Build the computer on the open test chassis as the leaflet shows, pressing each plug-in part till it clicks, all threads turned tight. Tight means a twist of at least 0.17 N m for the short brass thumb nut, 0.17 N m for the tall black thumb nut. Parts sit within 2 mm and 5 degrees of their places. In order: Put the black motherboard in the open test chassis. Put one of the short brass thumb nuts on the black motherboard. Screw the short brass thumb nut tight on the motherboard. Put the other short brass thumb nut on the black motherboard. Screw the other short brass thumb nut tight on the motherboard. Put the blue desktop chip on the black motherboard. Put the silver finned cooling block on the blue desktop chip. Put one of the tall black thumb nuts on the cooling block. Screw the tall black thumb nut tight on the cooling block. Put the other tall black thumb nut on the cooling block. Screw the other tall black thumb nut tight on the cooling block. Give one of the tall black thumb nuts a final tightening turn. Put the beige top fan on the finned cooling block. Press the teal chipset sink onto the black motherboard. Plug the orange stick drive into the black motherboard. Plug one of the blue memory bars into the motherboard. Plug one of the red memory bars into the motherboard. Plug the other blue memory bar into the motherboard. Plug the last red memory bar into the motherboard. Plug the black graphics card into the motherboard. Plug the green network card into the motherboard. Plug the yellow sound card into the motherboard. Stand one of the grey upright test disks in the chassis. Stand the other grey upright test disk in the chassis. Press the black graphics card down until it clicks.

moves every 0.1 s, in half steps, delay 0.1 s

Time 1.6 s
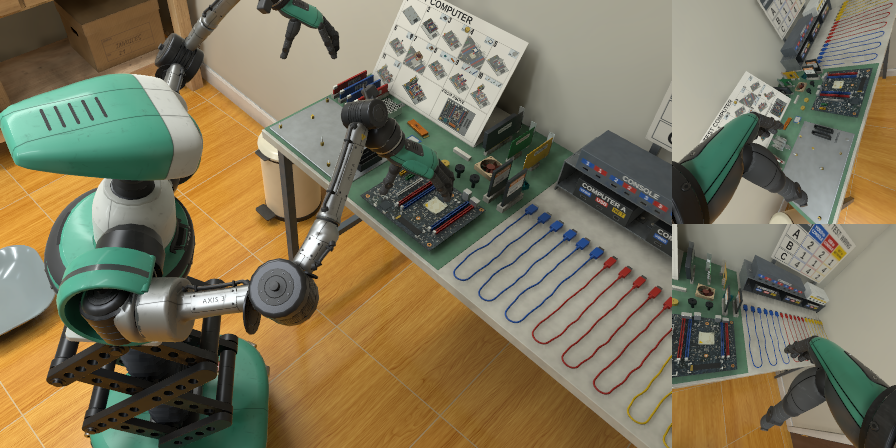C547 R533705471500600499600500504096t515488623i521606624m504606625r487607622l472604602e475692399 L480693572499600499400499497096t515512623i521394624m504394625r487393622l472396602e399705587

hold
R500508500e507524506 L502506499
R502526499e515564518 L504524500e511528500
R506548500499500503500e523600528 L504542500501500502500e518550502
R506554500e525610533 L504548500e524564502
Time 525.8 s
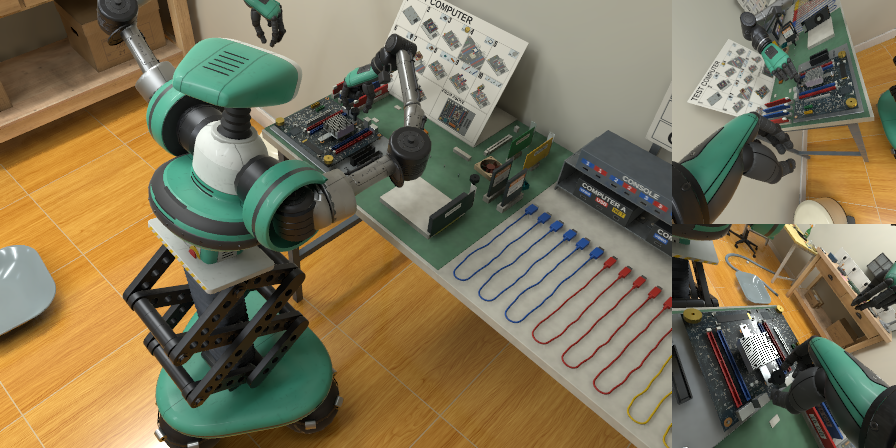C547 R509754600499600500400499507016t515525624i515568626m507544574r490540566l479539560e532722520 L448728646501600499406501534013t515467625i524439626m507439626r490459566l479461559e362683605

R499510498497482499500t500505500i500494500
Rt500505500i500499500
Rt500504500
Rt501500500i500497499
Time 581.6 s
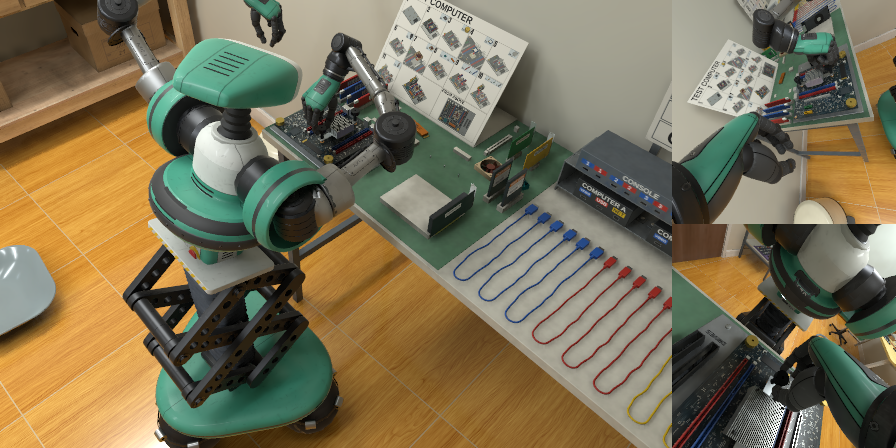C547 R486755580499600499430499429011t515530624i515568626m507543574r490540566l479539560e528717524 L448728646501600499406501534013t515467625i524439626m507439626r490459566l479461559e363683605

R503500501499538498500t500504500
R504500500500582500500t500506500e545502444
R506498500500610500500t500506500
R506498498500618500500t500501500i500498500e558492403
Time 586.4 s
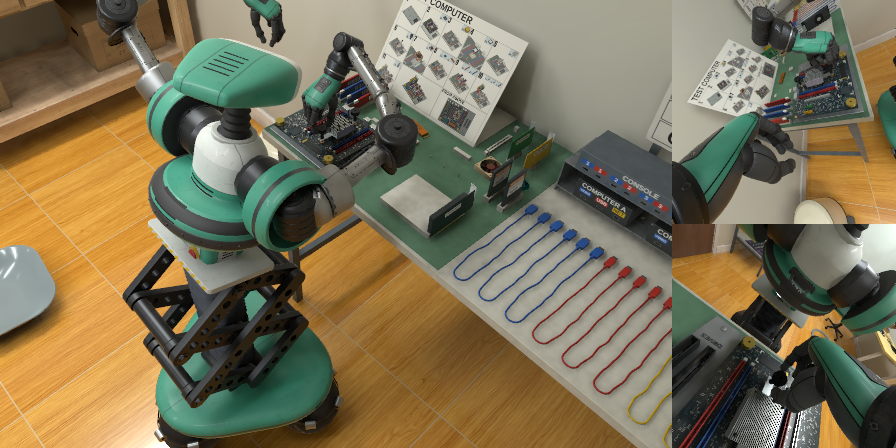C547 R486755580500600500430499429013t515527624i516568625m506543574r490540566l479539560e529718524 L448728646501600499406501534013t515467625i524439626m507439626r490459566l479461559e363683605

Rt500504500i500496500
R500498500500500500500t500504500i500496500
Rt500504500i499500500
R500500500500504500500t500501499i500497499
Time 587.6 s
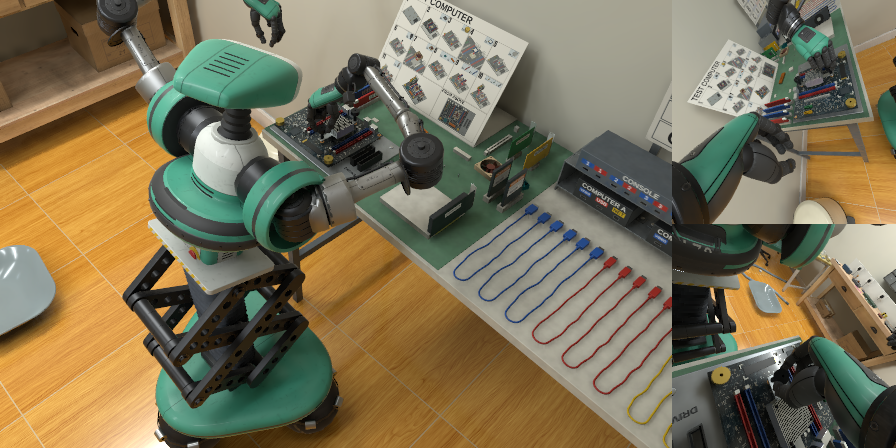C547 R486756580501600498413501549006t516534624i516566625m506544568r491540560l479539554e543712495 L448728646501600499406501534013t515467625i524439626m507439626r490459566l479461559e363684605

R502496499503608501500e492424434
R500496500504598499500m500500497r499501498l500501498e477408455
R500496500502592499500e461400476
R500496500502592499500
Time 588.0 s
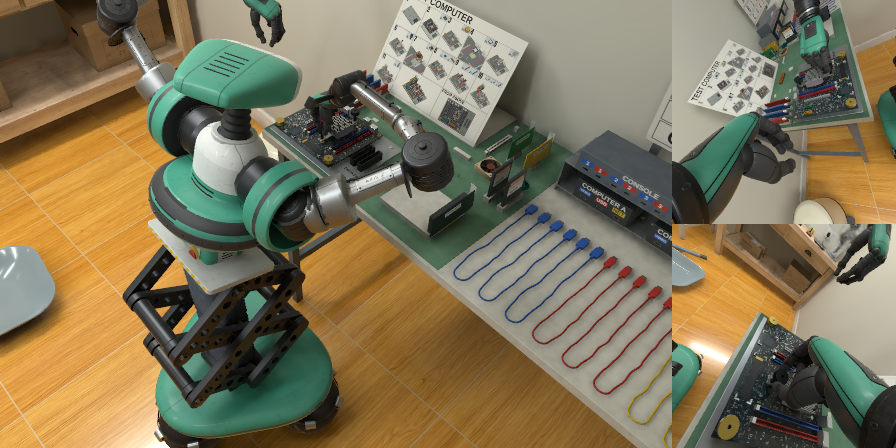C547 R486756579500600498466502594007t516533624i516565625m506544564r490540558l479540552e539695486 L448728646501600499406501534013t515467625i524439626m507439626r490459566l479461559e363683605

R498498501502592499500t500514496i502482495m500501498r500501499l500501499
R498496501502598499500
R498498501500608500500
R496498501500614500500t501515495r500502499l500501499e442464579
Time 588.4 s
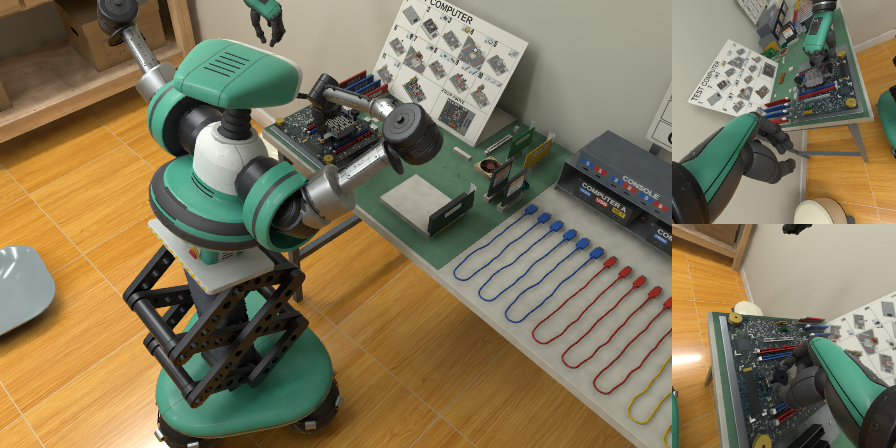C547 R486756579500600499535501594008t516532624i516564625m506545563r490541557l478541551e528680492 L448728646501600499406501534013t515467625i524439626m507439626r490459566l479461559e363683605

R496498501500618500500e446486595
R496498501500618500500e447502599
R496500501500618500500
R498500501498618501500
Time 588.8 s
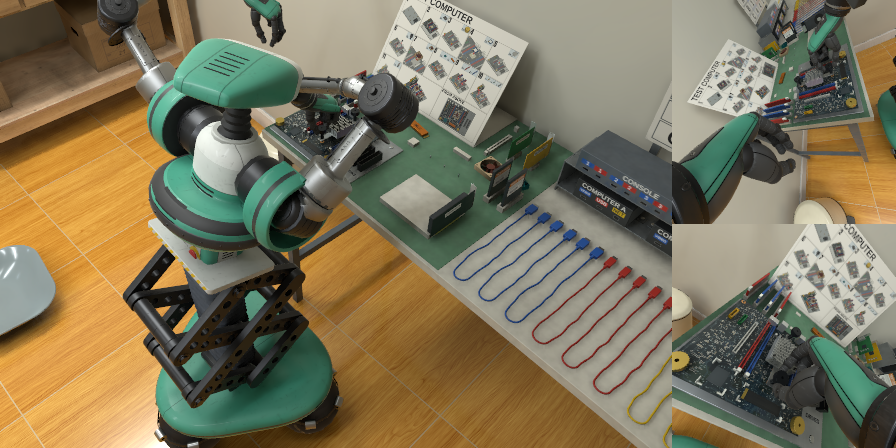C547 R486755580500600499588500547008t515532624i516564625m506545562r490543556l478542550e517679511 L448728646501600499406501534013t515467625i524439626m507439626r490459566l479461559e363683605

R501498502498618501500e452526578
R503500501497592499500t501508498i501492498e483544562
R502500499497546499500t501500500i500499500e505540535
R502494499498496501500t500499500i500501500
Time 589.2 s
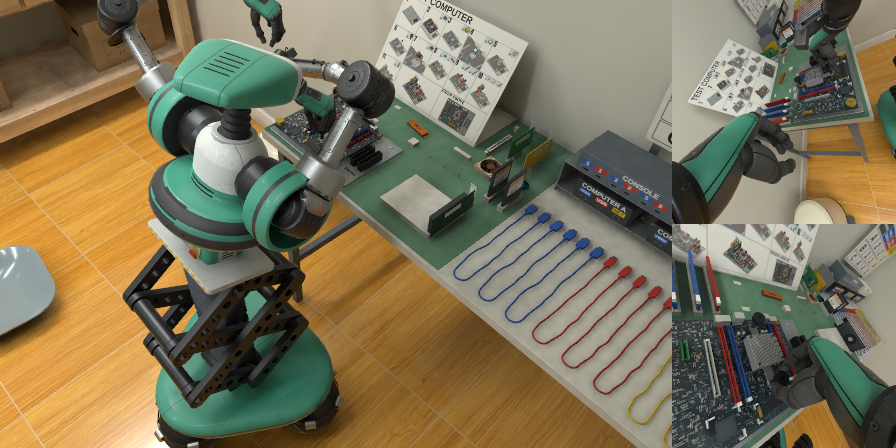C547 R486755580501600499597499478008t514531624i516564626m506545562r490543556l478542550e512685523 L448728646501600499406501534013t515467625i524439626m507439626r490459566l479461559e363683605

R501484497501460502500t501499500i500502500
R499480498501428502500t500499500i500502500
R497484497500400500500t500498500i500503500
R497490497502384499500t501494500i500505500m500499504r500499504l500499503
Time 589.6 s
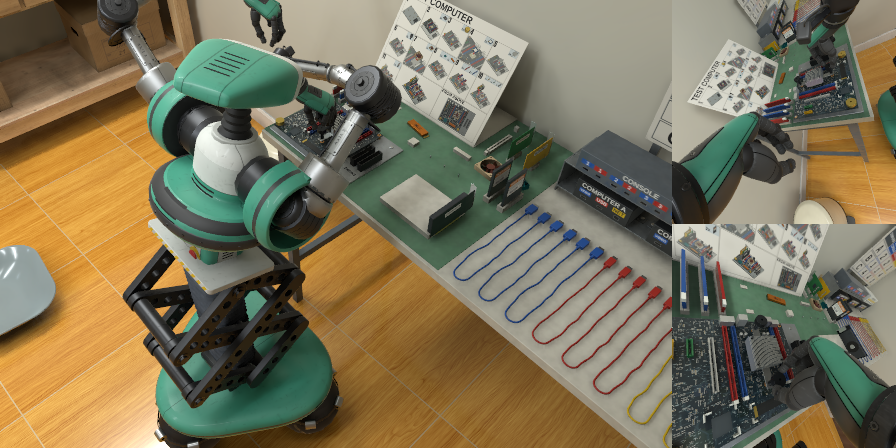C547 R486753580500600499599500512012t514529625i516567626m506545562r490543556l478542550e519684515 L448728646501600499406501534013t515467625i524439626m507439626r490459566l479461559e363683605

R500494496502380499500m500499506
R502498495500378500500i499502500m500501507r500498507l501498506
R505500496500378500500t500498500m500500506l500499503e576558407
R506500498501382502500m500500502r500500503l501498503
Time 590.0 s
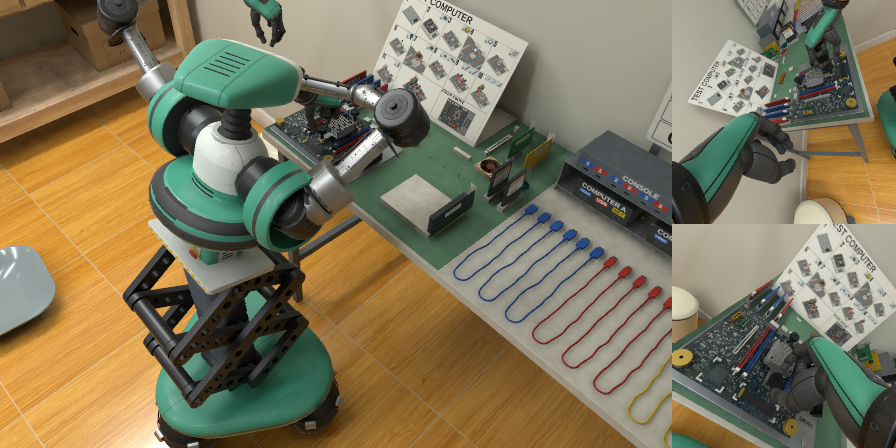C547 R486752579501600498555501583019t515524625i515571626m506544569r490541562l478540555e535693498 L448728646501600499406501534013t515467625i524439626m507439626r490459566l479461559e363684605

R504500499503388501500m500500502r500500502l501499503
R504500500501392502500m500500502r500500502e539566451
R505500502501396502500m500499503
R505498502501398502500m500500502r500500502l500500501e520580503
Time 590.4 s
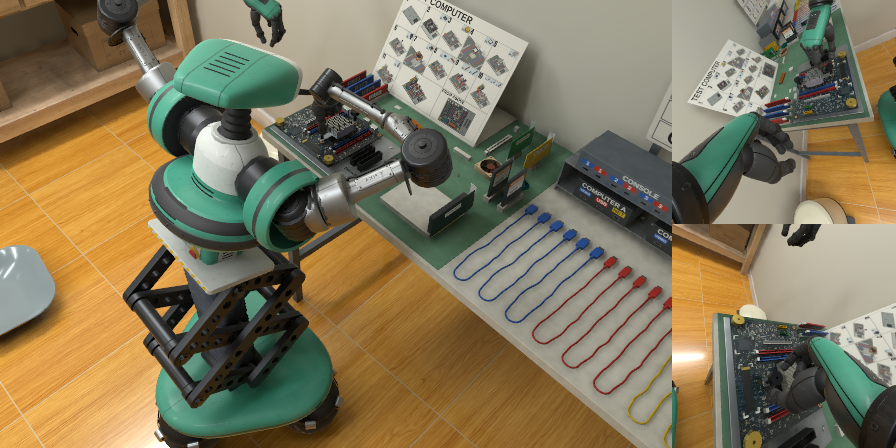C547 R487752579502600499471502596020t515523625i515571626m506543572r490541565l479539559e543706488 L448728646501600499406501534013t515467625i524439626m507439626r490459566l479461559e363683605

R505500502499392503500m500500502e514610537
R503502503499384503500
R501504504499378503500
R499500503499376503500
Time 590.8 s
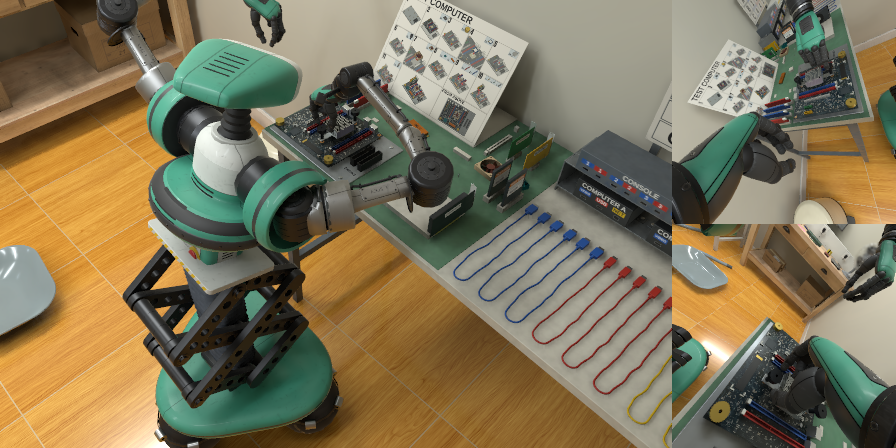C547 R487752580501600500416501555019t515523625i515571626m506543574r490541566l479539559e544723498 L448728646501600499406501534013t515467625i524439626m507439626r490459566l479461559e363683605

R496500501497376503500e458512599
R496500501498378501500e448490601
R494504502498384501500e444472590
R489512500498392501500t500502500i500497500e443456577
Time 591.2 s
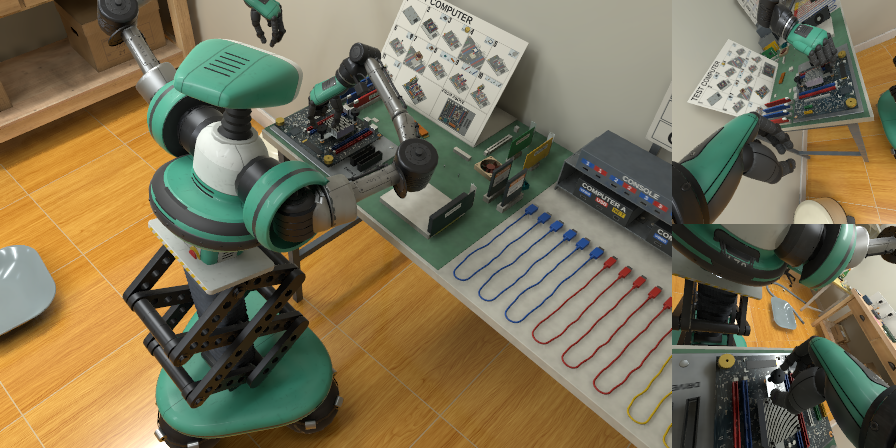C547 R487752580500600501404500472019t515523625i515571626m506543574r490541566l479539559e535723517 L448728646501600499406501534013t515467625i524439626m507439626r490459566l479461559e363683605

R491516499497420499500t500506500i500494500e457462550
R495516498499452498500i500494500e473474530
R499510498499478498500t500505500i500493500e487486511
Rt500505500i500498500
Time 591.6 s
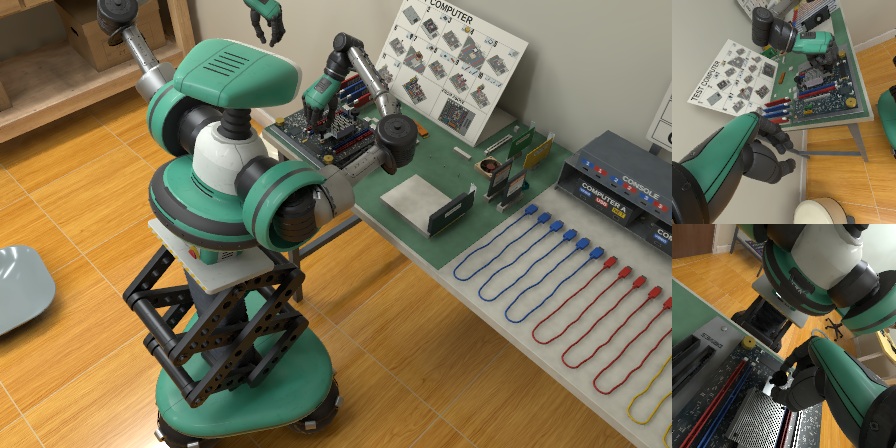C547 R486755580499600500429499430012t515528625i515566626m506543574r490541566l479539559e529717524 L448728646501600499406501534013t515467625i524439626m507439626r490459566l479461559e363683605

Rt500504500i500499499
Rt500505500
R500500500500502500500t500505498i501490498m500500499r500500499
R503500501500538500500t501510496i503483496m500500497r500500497l500501498
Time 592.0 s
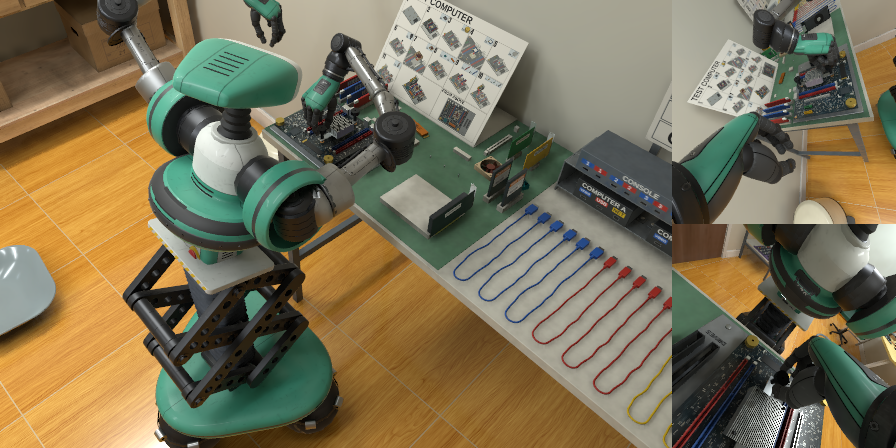C547 R486755580500600499430499429009t515532625i515566626m506544574r490541566l479539559e528717524 L448728646501600499406501534013t515467625i524439626m507439626r490459566l479461559e363683605

R505498502500582500500t501515494i503478493l501500497e545500443
R509498501500610500500i503479493m500500497r500500497l501500497
R508498499500618500500m500500497r500500497l501500498e559490401
R506498500502620499500m500500497l500500498e550480396
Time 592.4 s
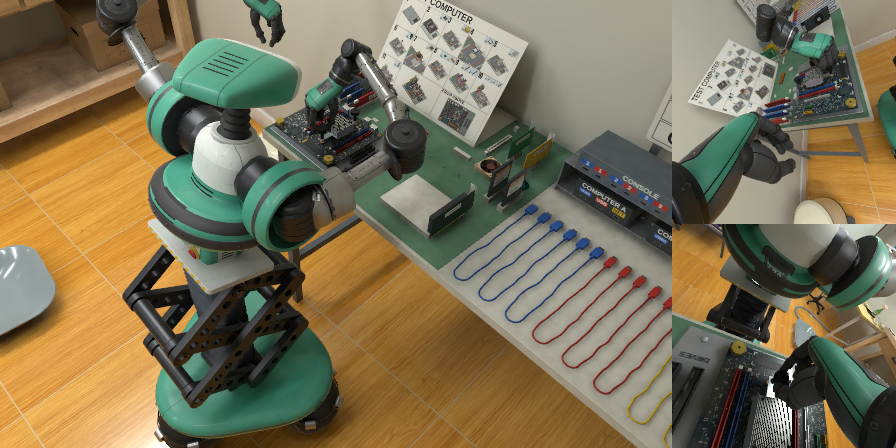C547 R486756580500600499403500478006t515533623i515565626m506544571r490541563l479539556e538717510 L448728645501600499406501534013t515467625i524439626m507439626r490459566l479461559e363683605

R506498500502620499500t502513496m500500497r500500497l500500498
R506496500503618501500m500500497l500500498e523456404
R506496500503616501500m500500497r500500497l500501498
R504496499503608501500e492420433
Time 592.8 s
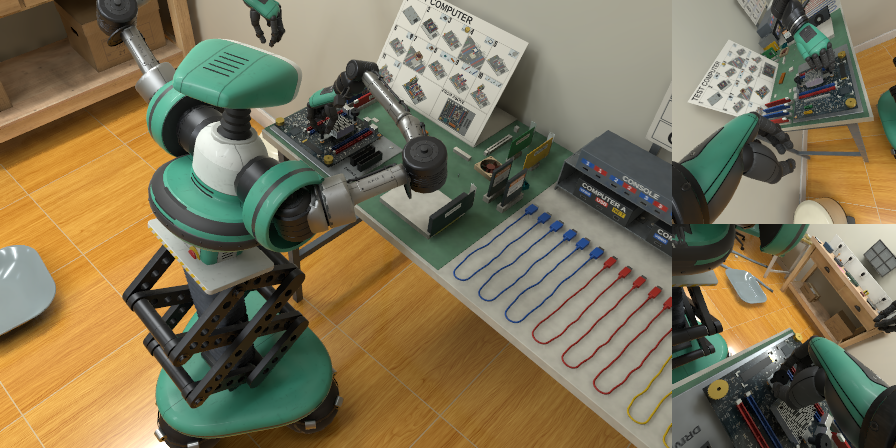C547 R486756580500600498418501557007t516533624i515565626m507544567r491541560l479539554e543708492 L448728646501600499406501534013t515467625i524439626m507439626r490459566l479461559e363683605

R502496499502600499500m500500497r499501497l500501498
R502496499502594499500
R500496500502592499500
R499496498502592499500t499515495m500501498r500501499l500501499
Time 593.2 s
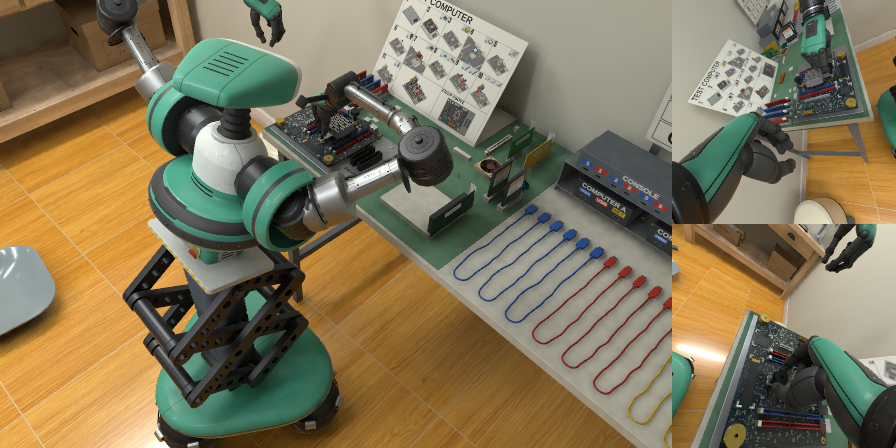C547 R486756580500600499474501596007t517532624i515564626m507544564r490541557l479540552e538692486 L448728646501600499406501534013t515467625i524439626m507439626r490459566l479461559e363683605

R499498498502598499500e444424532
R497498499500608500500
R497498499499614498500e431450577
R496498501499618498500e439478594
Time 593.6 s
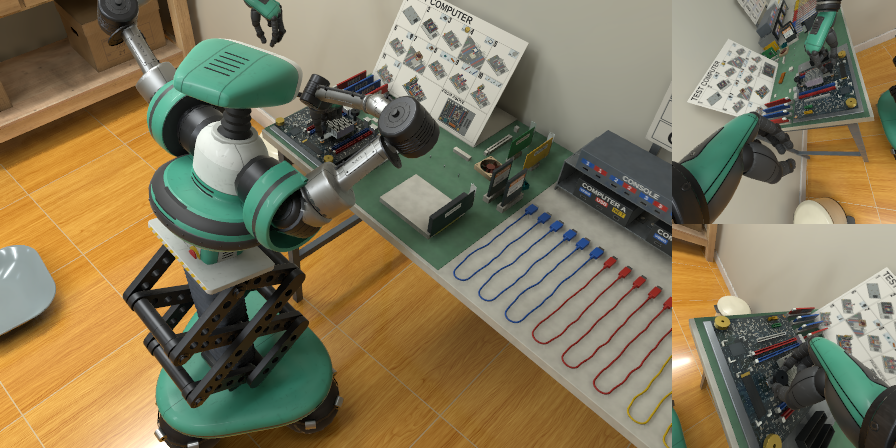C547 R486756580499600499544501590008t515532624i515564626m507545562r490542556l478541551e526679496 L448728646501600499406501534013t515467625i524439626m507439626r490459566l479461559e363683605

R496498501500618500500e444500600
R496498501500618500500
R498498501497618499500
R500500500497618499500e452526578
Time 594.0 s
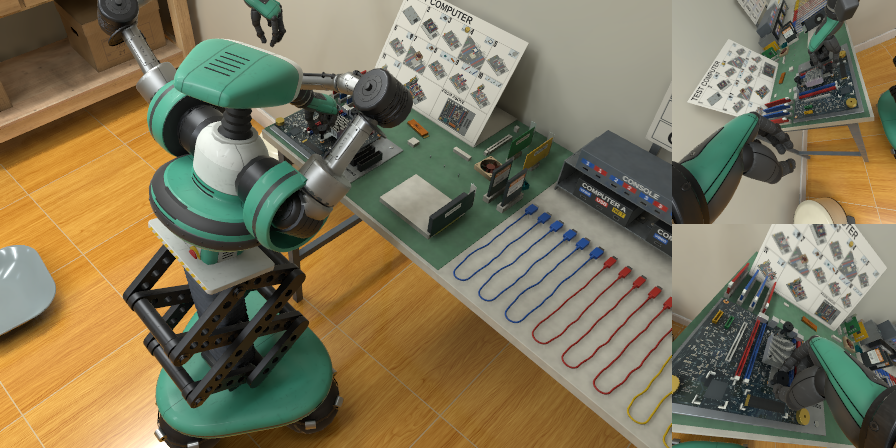C547 R486756580500600500596500527008t514532624i515563626m507545562r490542556l478541551e514679515 L448728646500600499406501534013t515467625i524439626m507439626r490459566l479461559e363683605

R502498499498592501500t501508498i501490497e485546561
R502498499498546501500t501500500i500499500e508542533
R501494497498496501500t500499500i500501500
R499484498500458500500t501499500i500502500e514486475
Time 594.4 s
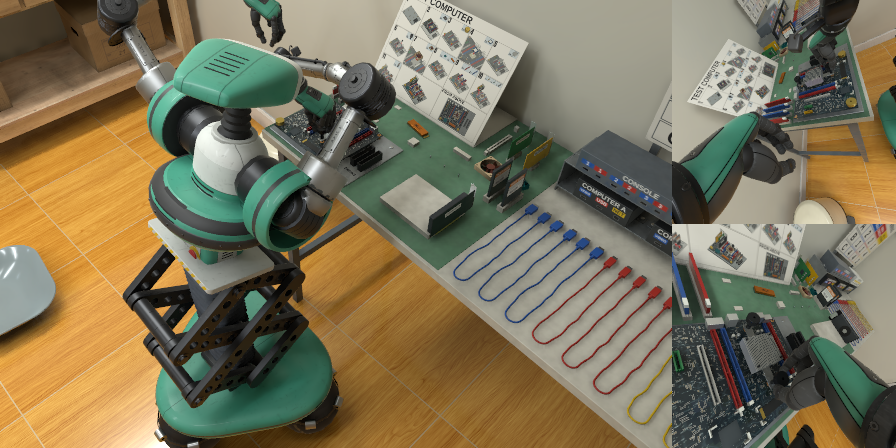C547 R486755580500600499597499477010t513530624i515564626m507545562r490542556l478541551e513686523 L448728646501600499406501534013t515467625i524439626m507439626r490459566l479461559e363683605

R497480499500428500500t500499500i500502500e527474452
R497482497500400500500t500498500i500503500e546484436
R497490497500384500500t500494500i500506500m500499504r500500503l500500502e567504423
R500494496503380501500t501495500m500499506r500499504l500499503e580524412
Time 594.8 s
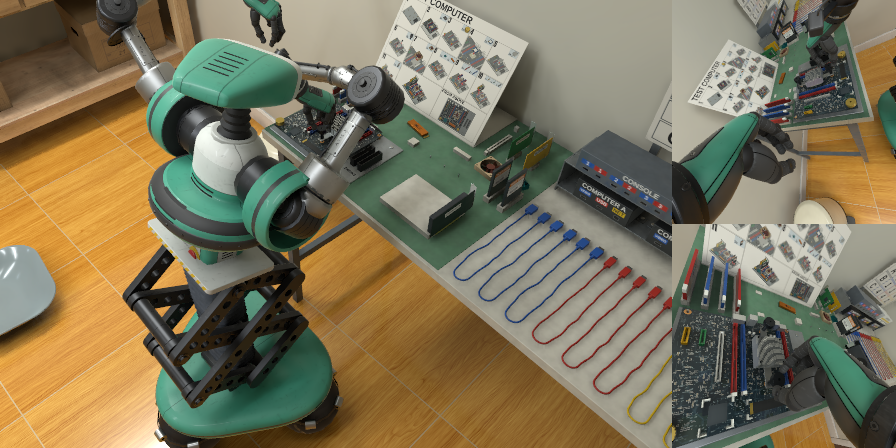C547 R486752580500600498590500543015t514527624i515568626m507545563r490542557l478541551e522683511 L448728646501600499406501534013t515467625i524439626m507439626r490459566l479461559e363683605

R503498497503378501500i500503500m500500506r500497505l501498506
R505498496500378500500m500500506r500499506e580556406
R505500496500382500500m500500506l500500503
R504500499501388502500m500499504r500501503l500500502e553568431
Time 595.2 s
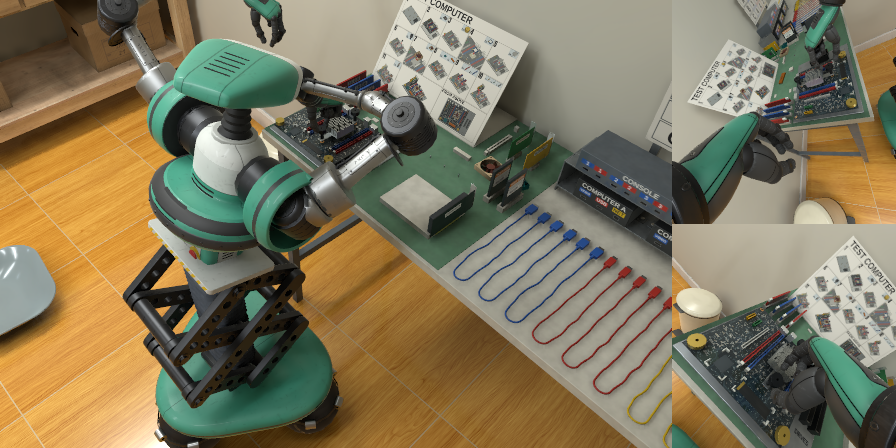C547 R486752579501600498536501593019t515524624i515571626m507544570r490540563l479539557e537693493 L448728646501600499406501534013t515467625i524439626m507439626r490459566l479461559e363683605

R504502500501392502500m499500502r500500502l500500502
R505500502501396502500m499500501
R505500502501398502500m500500501e527594505
R505500502501394502500e517606534
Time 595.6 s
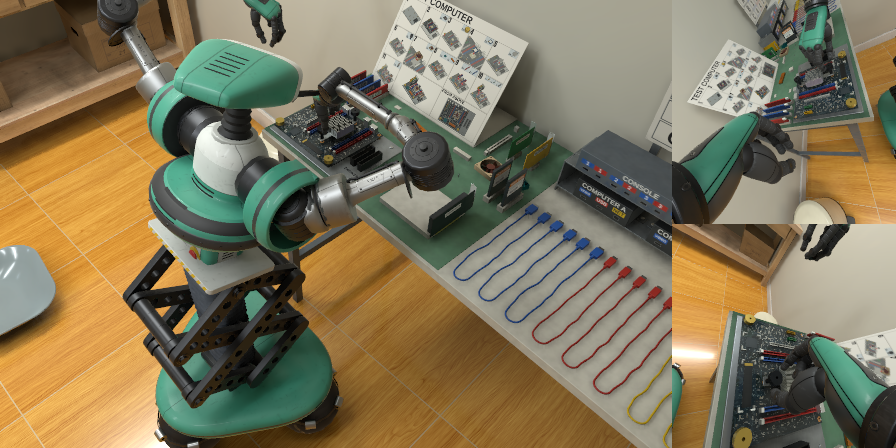C547 R487752580502600499454501589019t515523624i515571626m506543574r490540566l478539559e544709488 L448728646501600499406501534013t515467625i524439626m507439626r490459566l479461559e363683605

R505502502499388503500
R503502503497384503500
R499502503499380503500
R497500503499378503500e461520600
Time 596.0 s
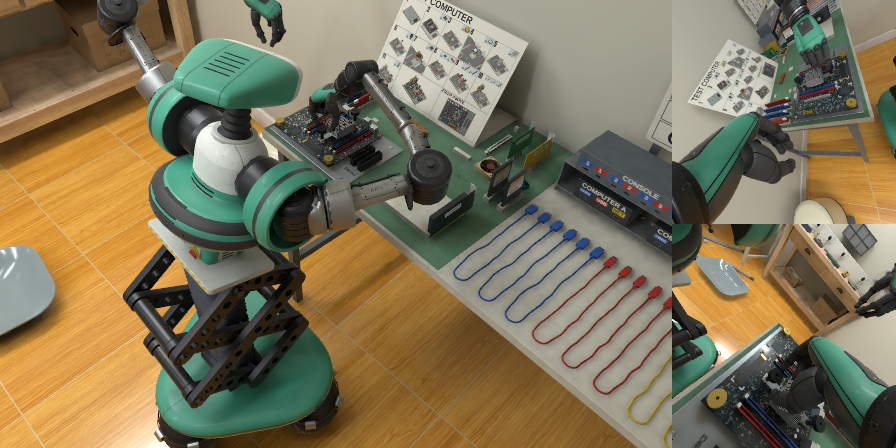C547 R488752580501600500407501538019t515523624i515571626m507543574r490540566l478539559e543723502 L448728646501600499406501534013t515467625i524439626m507439626r490459566l479461559e363683605

R497500503498376501500e449496603
R494504500497382499500e442484597
R489510498497390499500t500501500i500497499e442468579
R490516497497416499500t500505500i500493499e455464556
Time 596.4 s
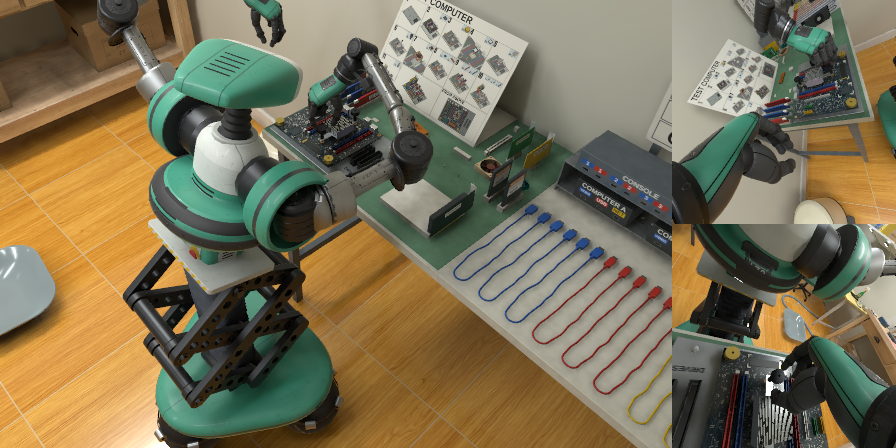C547 R487753581500600500410500456019t515523624i515571626m507543574r490540566l478539559e532721520 L448728646501600499406501534013t515467625i524439626m507439626r490459566l479461559e363683605

R496516500497448499500i500494500e470462528
R500512500498476501500t500505500i500496500e485478512
R502504499500492500500t500504500i500501500
Rt500504500
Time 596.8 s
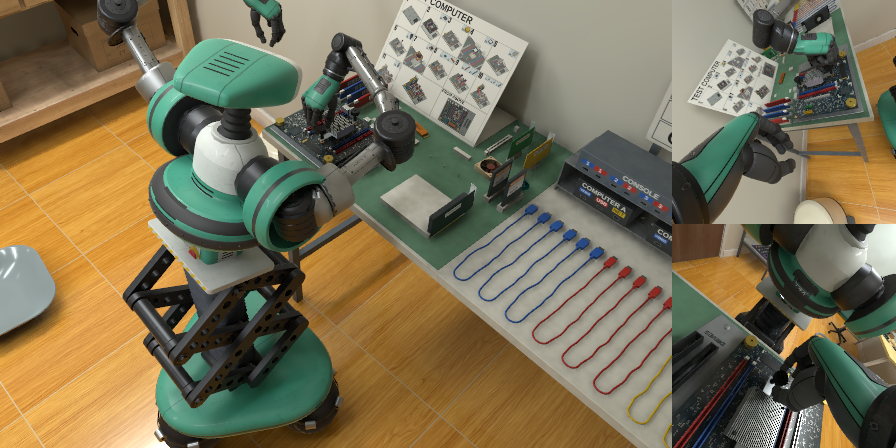C547 R486755580499600499430499428011t515529624i515567626m507543574r490540566l478539559e528716524 L448728646501600499406501534013t515467625i524439626m507439626r490459566l479461559e363683605

Rt500504500
R500498500500502500500t500504500
R500498500499534498500t500501500i500498500
R504498500499578498500t501507498i501491498m500500499r500500499e542498446
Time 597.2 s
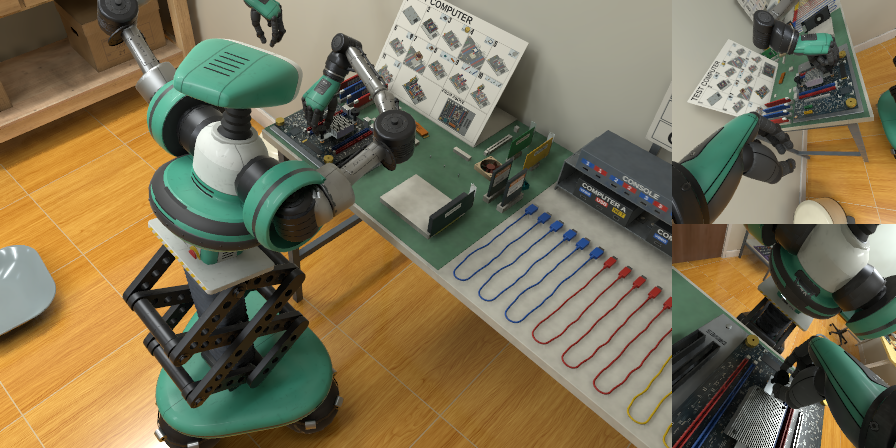C547 R486755580500600499429499430009t515532625i515568626m507543574r490540566l478539559e530716523 L448728646501600499406501534013t515467625i524439626m507439626r490459566l479461559e363683605

R506500500500608500500t501513495i502485496m500500497r500500497l500500497
R506498498501618502500t502516494i503482494l501500497e559490401
R504498499503620501500t502513495m500500497r500500497
R504498499502618499500m500500497r500500497l501501498e538468396
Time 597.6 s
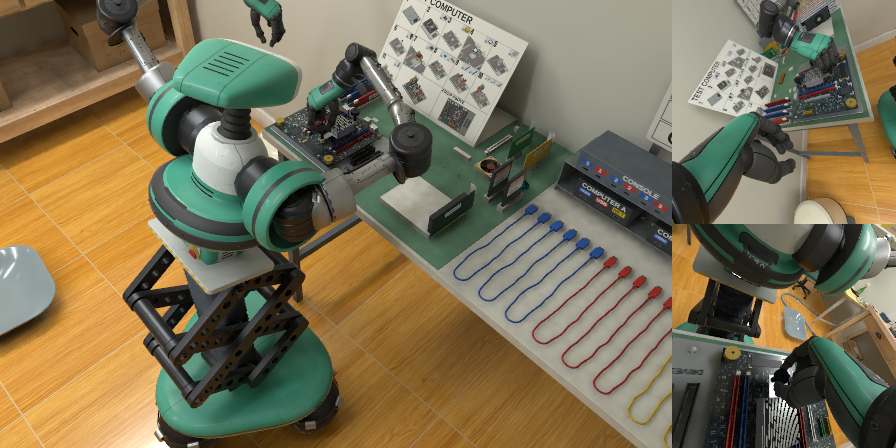C547 R487756580500600499400501508005t515535623i516567625m507543571r490540563l479539556e540714505 L448728646501600499406501534013t515467625i524439626m507439626r490459566l479461559e363683605

R501496497502616499500i501483495m500500497l500501498
R501496497503616501500m500500497r500500497l500500498e505432417
R500496500503610501500m500500497r500500497l500500498
R500496500503600501500
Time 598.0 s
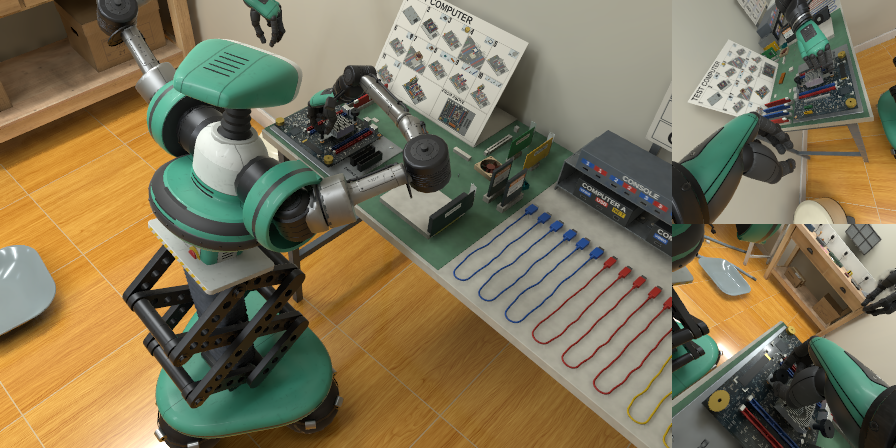C547 R487756579500600498436501577006t517534623i515566625m507544567r490540559l479540554e542702488 L448728646501600499406501534013t515467625i524439626m507439626r490459566l479461559e363683605

R498496501503592501500t499513496m500500497r500501498l500501498e461408476
R498496501502590499500
R498496501502590499500e449422513
R498498501500596500500t500515495m500501498r499501499l500501499e455446534
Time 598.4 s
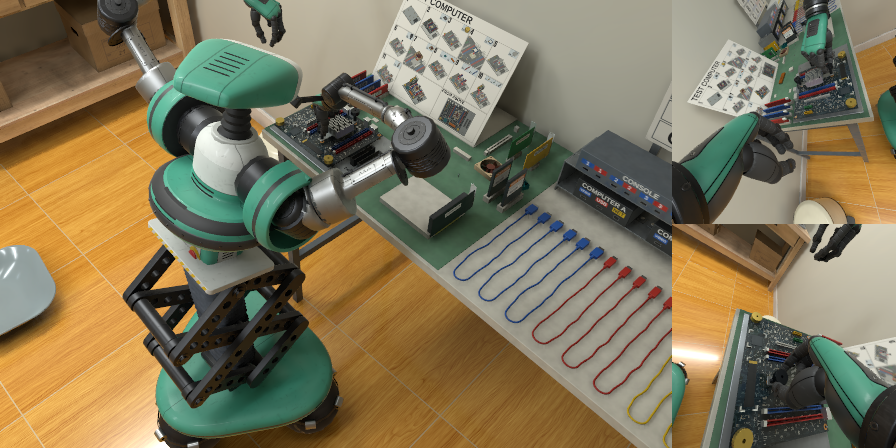C547 R486756579500600499488501599007t516533624i515565625m507544564r490541557l478541552e533685487 L448728646501600499406501534013t515467625i524439626m507439626r490459566l479461559e363683605

R496498501500608500500e449454558
R496498501500616500500e444464579
R496498501500618500500t501516495r500501499e438476592
R497498503500618500500e455508600
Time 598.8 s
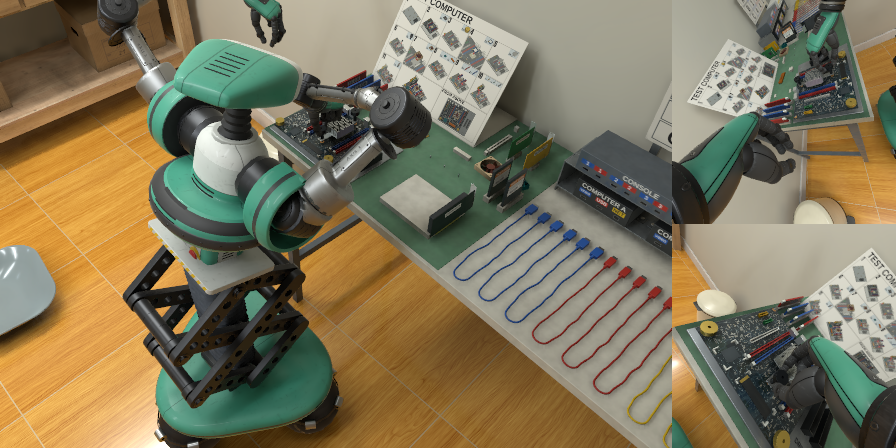C547 R486756579500600499560501580007t515533624i515565625m507545563r490542557l478542551e523678501 L448728646501600499406501534013t515467625i524439626m507439626r490459566l479461559e363683605

R497498503500618500500e455524602
R499500503498618501500
R503498501498620501500
R504500499498598501500t502509497i501492498e473536559
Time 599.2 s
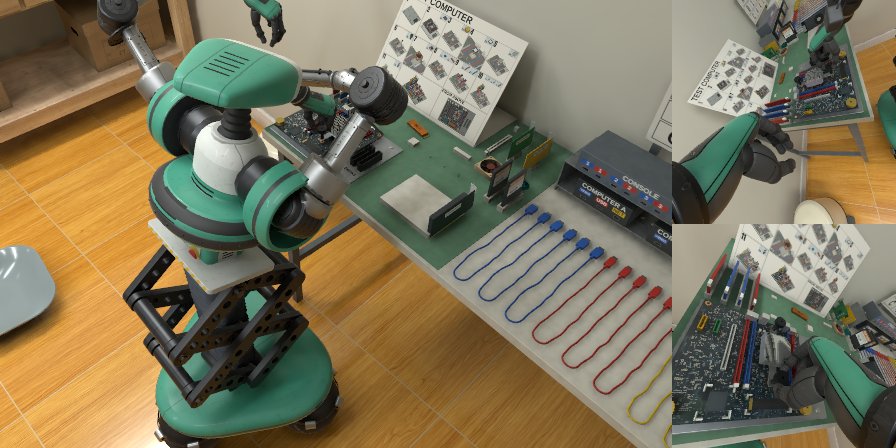C547 R486756580500600500600500509007t513532624i515565625m507545563r490542556l478542551e513681519 L448728646501600499406501534013t515467625i524439626m507439626r490459566l479461559e363683605

R504498499498552501500t500501500i500499500e500538534
R504494499498502501500t500499500i500501500
R502486499498462501500t500499500i500502500e513488478
R497482497500430500500t501500499i500503500e525480459
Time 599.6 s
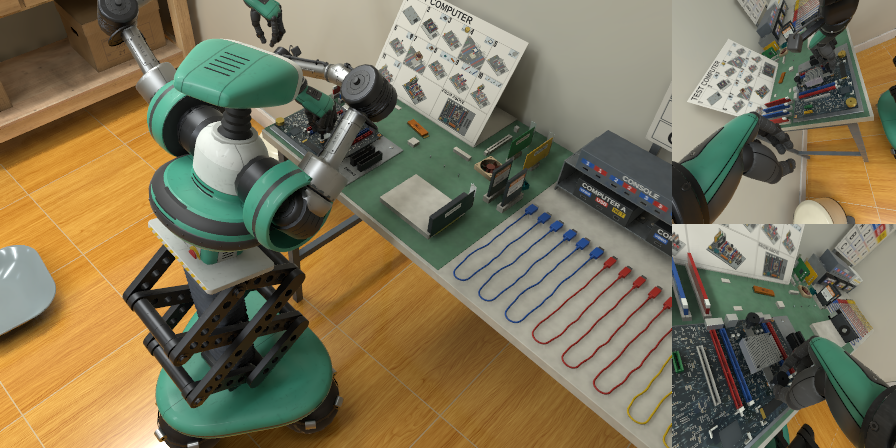C547 R487755580500600499598499482011t513529625i515565625m507544563r490542556l478542551e514685521 L448728646501600499406501534013t515467625i524439626m507439626r490459566l479461559e363683605

R494482496500402500500t501500499i500504500e548488439
R496488495500386500500t501494500i500504500m500499504r500498502l500499501e565502424
R500496496500380500500m500499506r500498506l501498505e576518413
R503498497500378500500m500500506l500499503
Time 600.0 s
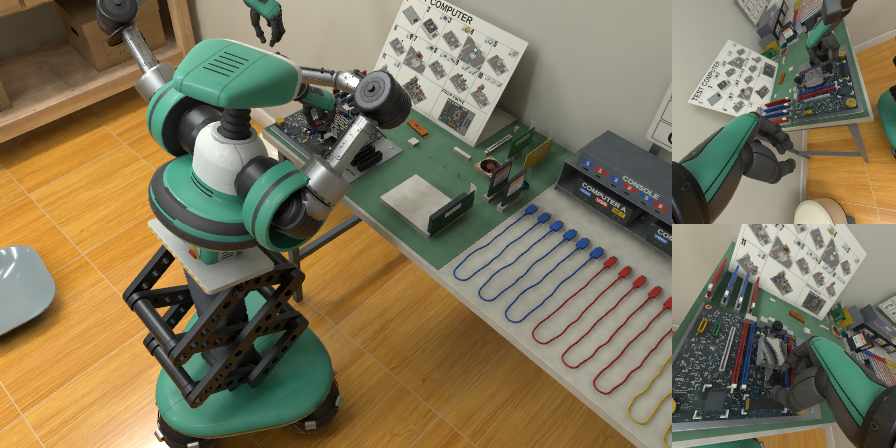C547 R486752580501600499586500550016t514526624i515570625m507544565r490541557l478541552e526685507 L448728646501600499406501534013t515467625i524439626m507439626r490459566l479461559e363684605

R503498497501378502500t501498500m500500506l501499506e580556406
R503500497501382502500m499500506r500500502
R506502498501388502500m500500502r500500502e554568428
R506502500501392502500m500500502r500500502
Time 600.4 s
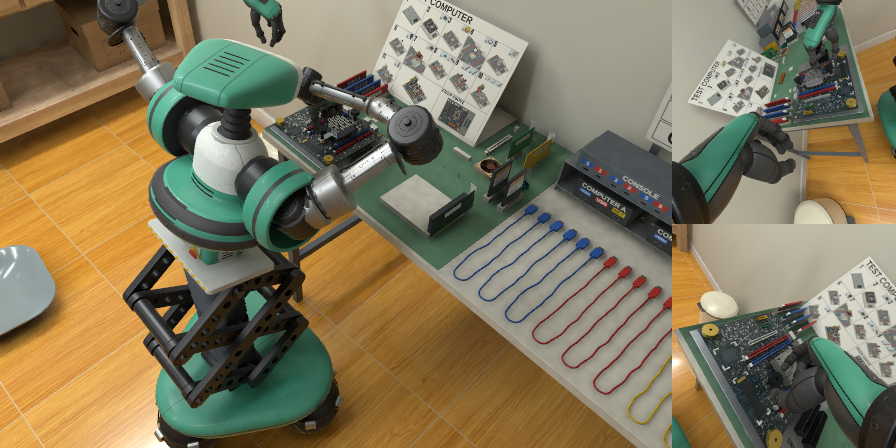C547 R486752579501600498519501598019t515523624i515571625m506543573r490540563l479540558e540697490 L448728646501600499406501534013t515467625i524439626m507439626r490459566l479461559e363683605

R505500502501396502500r500500502l500499501
R505500502501398502500m500500502r500500502e527592503
R505500502499394503500r500500502e519612533
R505504502497388503500
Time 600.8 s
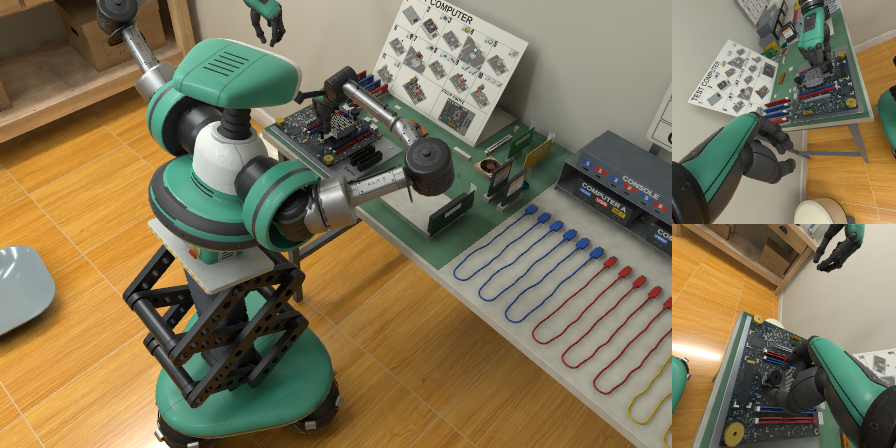C547 R487752580502600499448501585019t515523624i515571625m507543574r490540565l479539559e545714490 L448728646501600499406501534013t515467625i524439626m507439626r490459566l479461559e363683605

R501502504499382503500
R499500503499380503500
R496500501499378503500e461520600
R496500501497376503500e450496600
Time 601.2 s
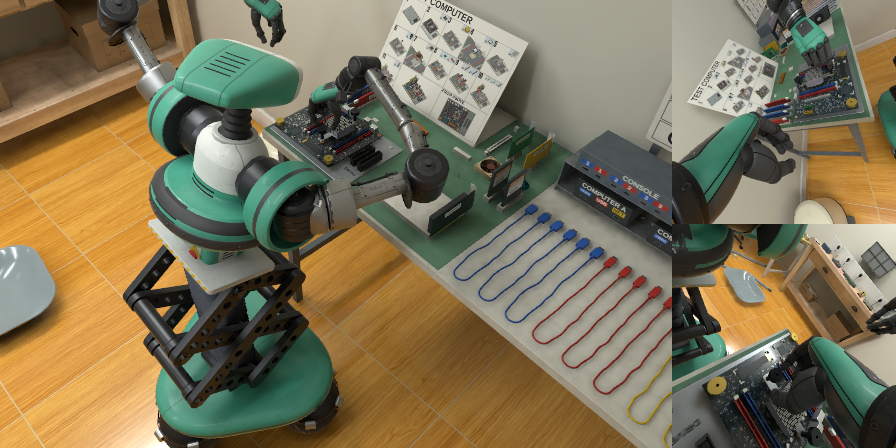C547 R488752580501600500402501519019t515523624i515571625m507543574r490540566l479539559e541724507 L448728646501600499406501534013t515467625i524439626m507439626r490459566l479461559e363683605

R494506502498382501500e444484596
R489510500498390501500i500501500e443468581
R490516497497414499500t500504500i500496500e454462558
R495514498497444499500e468464534
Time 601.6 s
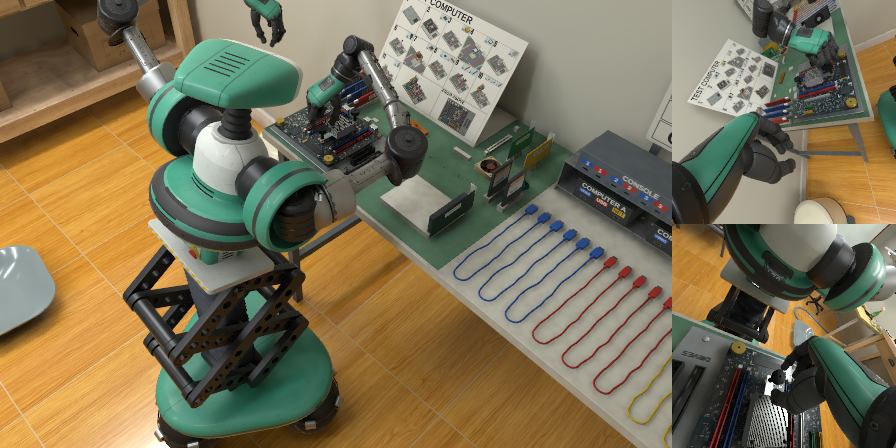C547 R486754580499600500418499442019t515523624i515571625m507543574r490540566l479539559e531719522 L448728646501600499406501534013t515467625i524439626m507439626r490459566l479461559e363683604

R499512498499474498500t500504500e484478515
R500506500500490500500t500504500i500496500e493490505
Ri500496500
Rt500503500i500501500
